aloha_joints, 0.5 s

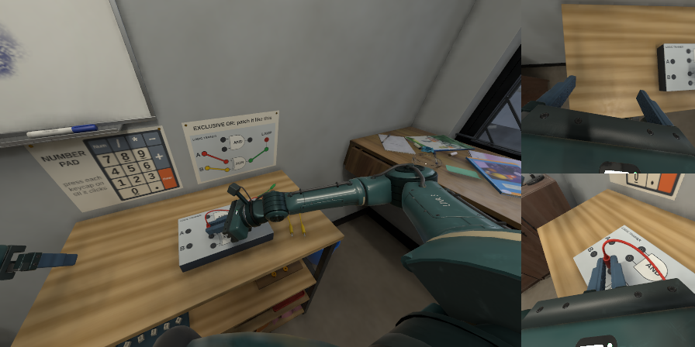R joints 70 49 -96 114 53 -18 19, 463 -28 864, 40 77 -50, 88 -47 -1, 11. L joints 111 81 -108 129 -103 66 -144, 431 296 960, 48 -13 -87, -27 -96 0, 110. Torso joints 345. Base. Camera 110 -34 1290, 75 -32 -58, -39 -92 0
[1.934, 1.412, -1.879, 2.256, -1.794, 1.144, -2.512, 1.00, 1.220, 0.857, -1.667, 1.993, 0.923, -0.309, 0.329, 0.10, 0.345, 0.000, 0.000, 0.000]

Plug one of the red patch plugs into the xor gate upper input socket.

[1.933, 1.412, -1.880, 2.255, -1.794, 1.143, -2.513, 1.00, 1.183, 0.846, -1.670, 1.962, 0.903, -0.274, 0.320, 0.00, 0.345, 0.000, 0.000, 0.000]
